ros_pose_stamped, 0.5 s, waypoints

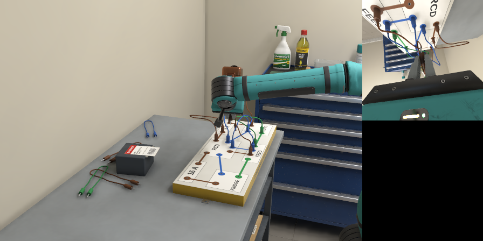R 488 -297 180, -23 -72 -65, 95 -30 0, 12. Base. Camera 721 1123 703, -3 -93 -35, -100 4 -1
pose: {position: {x: 0.4881, y: -0.2972, z: 0.1798}, orientation: {x: 0.733, y: 0.537, z: -0.337, w: 0.246}}
gripper: {position: 0.0125}
base: {forward: 0.0000, left: 0.0000, turn_left: 0.000}

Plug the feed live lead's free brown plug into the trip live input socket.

pose: {position: {x: 0.4941, y: -0.2640, z: 0.1064}, orientation: {x: 0.712, y: 0.499, z: -0.406, w: 0.283}}
gripper: {position: 0.0001}
base: {forward: -0.0001, left: 0.0001, turn_left: 0.000}
